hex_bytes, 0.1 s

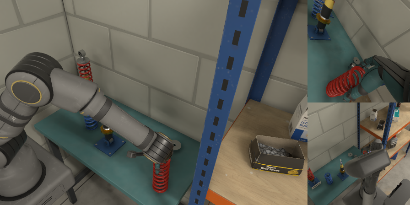R 32 636 495, 0 100 0, 27 0 96, 72, tips 12 -3 105, 18 81 106, 3 82 106. Base. Camera 785, 1 62 79, 100 -1 0

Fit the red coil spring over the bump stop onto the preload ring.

80080080080080080058280082B8008007D58008007D7800800800800
